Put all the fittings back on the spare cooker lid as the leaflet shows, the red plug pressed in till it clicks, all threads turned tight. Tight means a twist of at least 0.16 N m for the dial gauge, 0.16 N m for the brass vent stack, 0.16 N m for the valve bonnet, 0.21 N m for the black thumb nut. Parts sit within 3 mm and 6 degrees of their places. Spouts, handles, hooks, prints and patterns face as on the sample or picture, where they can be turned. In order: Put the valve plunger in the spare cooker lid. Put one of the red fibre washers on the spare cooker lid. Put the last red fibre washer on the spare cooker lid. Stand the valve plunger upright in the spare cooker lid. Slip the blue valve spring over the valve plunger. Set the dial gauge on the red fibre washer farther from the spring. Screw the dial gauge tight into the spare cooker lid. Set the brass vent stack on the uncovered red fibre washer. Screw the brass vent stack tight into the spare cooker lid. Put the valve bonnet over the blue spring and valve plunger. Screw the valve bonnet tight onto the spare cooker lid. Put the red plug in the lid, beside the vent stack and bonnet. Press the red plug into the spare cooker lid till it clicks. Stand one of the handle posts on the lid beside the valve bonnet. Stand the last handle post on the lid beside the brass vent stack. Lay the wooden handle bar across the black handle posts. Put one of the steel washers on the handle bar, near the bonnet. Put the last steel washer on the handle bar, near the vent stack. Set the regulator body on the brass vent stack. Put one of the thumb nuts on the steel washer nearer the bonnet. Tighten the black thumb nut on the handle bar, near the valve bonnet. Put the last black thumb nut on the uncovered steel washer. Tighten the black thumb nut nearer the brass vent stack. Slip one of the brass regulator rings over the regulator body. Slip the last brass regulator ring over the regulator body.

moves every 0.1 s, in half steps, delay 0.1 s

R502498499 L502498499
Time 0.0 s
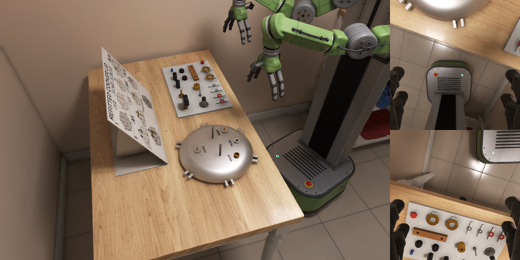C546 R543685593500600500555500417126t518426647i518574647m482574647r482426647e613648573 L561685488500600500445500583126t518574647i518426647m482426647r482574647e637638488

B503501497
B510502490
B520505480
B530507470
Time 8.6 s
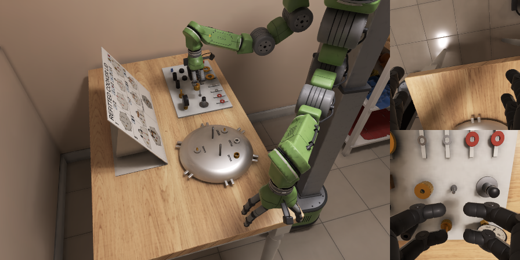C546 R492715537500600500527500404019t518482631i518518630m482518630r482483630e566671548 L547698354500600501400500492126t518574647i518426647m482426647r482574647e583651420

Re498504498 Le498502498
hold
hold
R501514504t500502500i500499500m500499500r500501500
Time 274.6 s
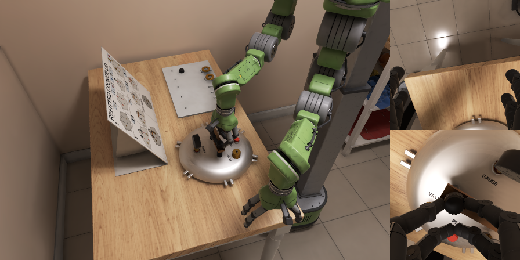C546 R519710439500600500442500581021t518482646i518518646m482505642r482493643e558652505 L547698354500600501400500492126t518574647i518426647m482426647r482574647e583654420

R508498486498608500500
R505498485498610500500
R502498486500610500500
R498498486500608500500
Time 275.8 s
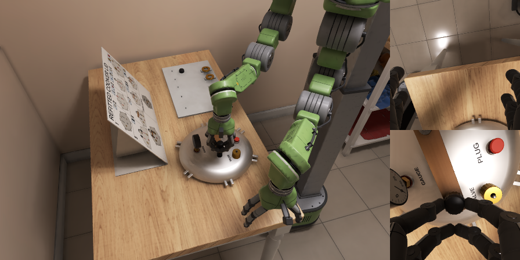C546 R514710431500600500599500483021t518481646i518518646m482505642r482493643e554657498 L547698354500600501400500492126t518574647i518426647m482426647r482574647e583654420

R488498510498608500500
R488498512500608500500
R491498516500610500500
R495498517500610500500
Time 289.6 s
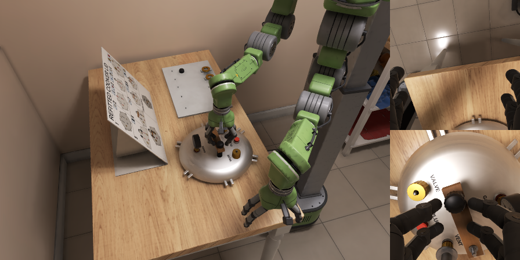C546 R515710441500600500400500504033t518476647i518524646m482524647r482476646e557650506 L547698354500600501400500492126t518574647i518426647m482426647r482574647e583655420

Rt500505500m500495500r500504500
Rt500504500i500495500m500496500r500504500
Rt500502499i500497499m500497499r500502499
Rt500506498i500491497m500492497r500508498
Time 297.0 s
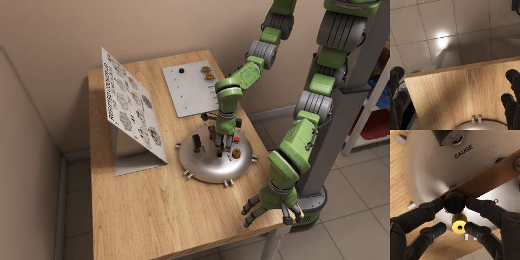C546 R519711435500600500524500597025t519480647i518521647m482517646r482483646e558658502 L547698354500600501400500492126t518574647i518426647m482426647r482574647e583655420

Rt500523489i500468484m500470484r500530484
Rt500529484i500460476m500465478r500535478
R500498498500526500500i500461477m500475484r500525484e497490492
R499498492500572500500t500531484i500459476m500474484r500527483
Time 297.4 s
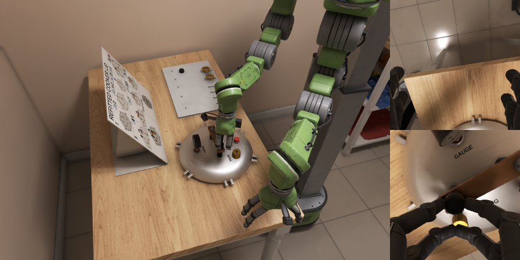C546 R519711435500600500532500595021t518482645i518518645m482505640r482495640e557657501 L547698354500600501400500492126t518574647i518426647m482426647r482574647e583655420

R494498489500604502500t500530485
R490496490500614500500
R487496494498616500500
R485498497498616502500
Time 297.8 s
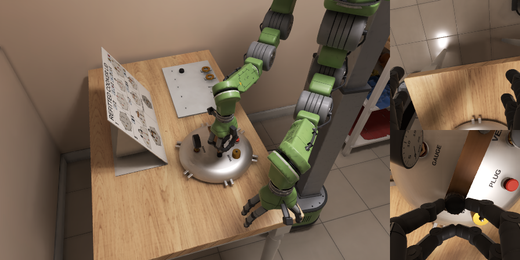C546 R517711432500600500591500542020t518482645i518519645m482505641r482496641e555657499 L547698354500600501400500492126t518574647i518426647m482426647r482574647e583654420

R486498500500616502500
R485498505500616500500
R485498507498616500500
R488498510500616500500
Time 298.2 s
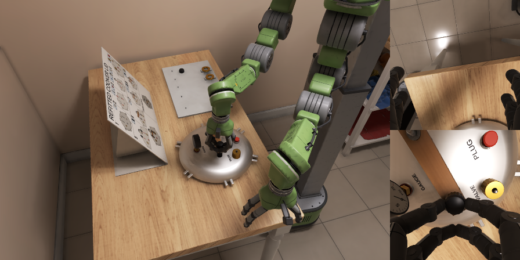C546 R513711432500600500590500457020t518483645i518519645m482505641r482496641e553658498 L547698354500600501400500492126t518574647i518426647m482426647r482574647e583654420

R490496512500604500500t501527487i500462479m500476486r500523486
R494498511500582500500t501521491i500470486m500484492r500516492
R498498511500566500500t501514495i500478492m500492497r500508497
R498498511500562500500t500513495i499480492m500493497r500507497
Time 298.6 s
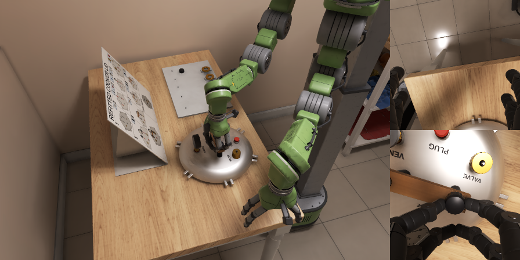C546 R511711434500600500546500411021t518482646i518518646m482506642r482495642e552660498 L547698354500600501400500493126t518574647i518426647m482426647r482574647e583654420

R500498510500558500500t500517493i499476490m500489495r500511494
R500498512500556502500t500521491i499472487m500485492r500516491
R500498512500556500500t501524490i499468484m500481489r500519489
R502498510500554500500t501526488i499464481m500477486r500523486
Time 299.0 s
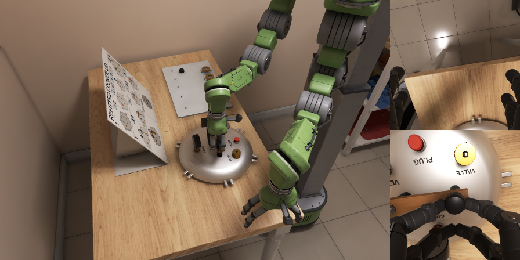C546 R511711436500600500504500400020t517482646i518519646m482506642r482495642e552662500 L547698354500600501400500492126t518574647i518426647m482426647r482574647e583654420

R502498510500550500500t501528485i499460477m500474483r500526483
R504498509500546500500t501530484i499459475m500473481r500527481
R503496508498538500500i499459475
R501496506498524500500i499459476m500473482
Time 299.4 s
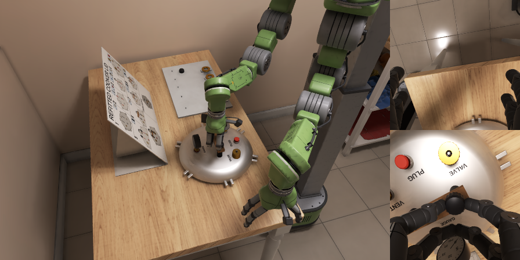C546 R511711437500600500471500404019t517483646i518518645m482505642r482495642e553663501 L547698354500600501400500492126t518574647i518426647m482426647r482574647e583654420

R501496504500516500500t502529484i499459475
R503496504500514500500i499459475
R503496504500514500500i499459475
R503496504500514500500i498459476
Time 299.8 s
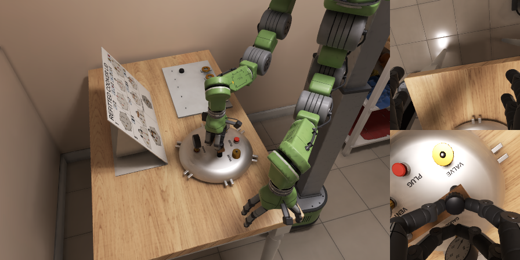C546 R511711438500600500462500408019t517483646i518518645m482505642r482495642e553664501 L547698354500600501400500492126t518574647i518426647m482426647r482574647e583654420

R503496504500512500500i498459476
R503496504498512500500i498459475
R503496504498512500500i498459475
R503496504500512500500i498459475
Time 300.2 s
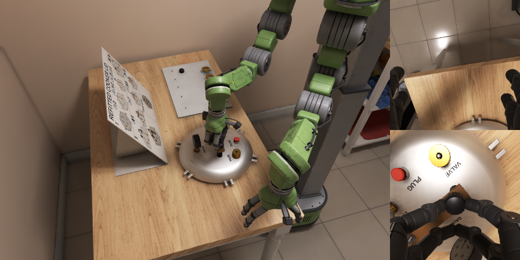C546 R511711438500600500455500411019t517483646i518518645m482505642r482495642e553664502 L547698354500600501400500493126t518574647i518426647m482426647r482574647e583654420

R503496504500512500500i498459475
R503496504500510500500i498459475
R503496504500508500500i498459475
Ri497459475
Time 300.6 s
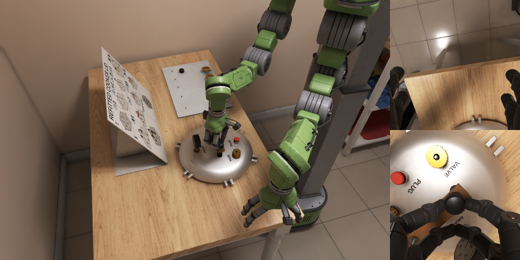C546 R511711438500600500450500414019t517483646i518518645m482505642r482495642e553664501 L547698354500600501400500492126t518574647i518426647m482426647r482574647e583654420

Ri497459475
R500496502i497459475
Ri497459475
Rt501515493i498477490m500485492r500515492
R502494502t500501500i500499500m500499500r500501500
Rt500499500i500501500m500501500r500499500
Rt500499500i500501500m500501500r500499500
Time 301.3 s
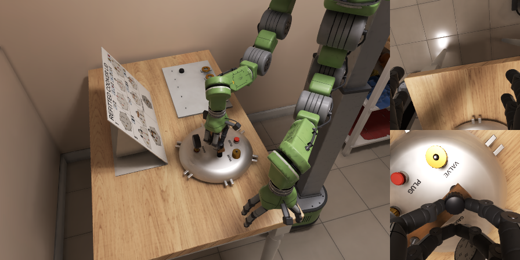C546 R511711438500600500449500414022t517481646i518519646m482506642r482494643e553664501 L547698354500600501400500492126t518574647i518426647m482426647r482574647e583654420

Rt500499499i500501499m500501499r500499499
Rt500499500i500502500m500502500r500498500
Rt501493500i500507500m500512502r500487502
Rt501493500m500515503r500485503
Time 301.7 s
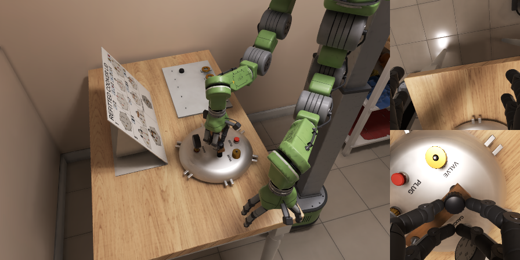C546 R511711438500600500449500414029t517478646i518523646m482510643r482490643e553664501 L547698354500600501400500492126t518574647i518426647m482426647r482574647e583654420

Rt501495500i500504500m500514503r500486503
Rt501500500m500509502r500491502
R501498504m500505502
R501496504m500503501r500497501
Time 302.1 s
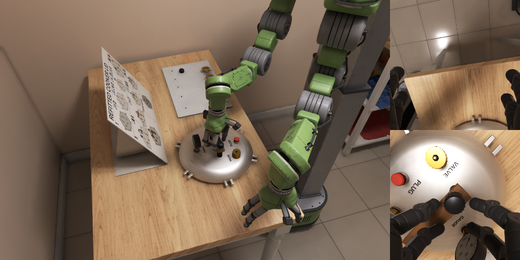C546 R511711438500600500449500414037t518474646i518527646m482524646r482476646e553664501 L547698354500600501400500492126t518574647i518426647m482426647r482574647e583654420

R501486504i500499501
R501472504
R494466525
R485470566500498500500
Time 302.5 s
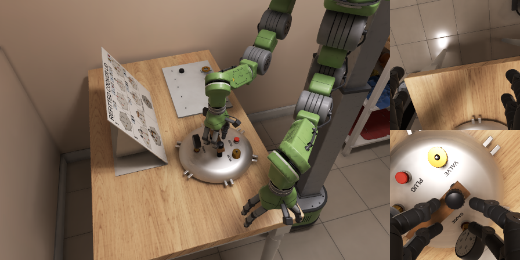C546 R510706440500600500449500414036t519474646i518526647m482526646r482475646e553663502 L547698354500600501400500492126t518574647i518426647m482426647r482574647e583654420

R479482597500492500500
R473492612500482500500
R470500617502470500500
R470504617502456500500
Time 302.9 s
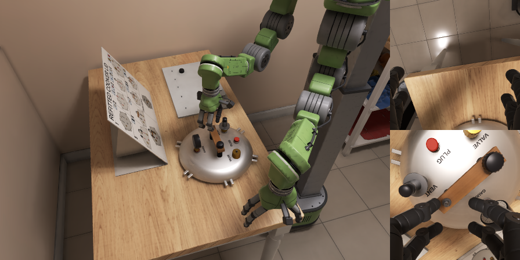C546 R505704463499600499460499408036t519474646i518526647m482526646r482475646e554668517 L547698355500600501400500493126t518574647i518426647m482426647r482574647e583654420

R470508617502446500500
R470510619502440500500
R470512619502438500500
R470514619502436500500
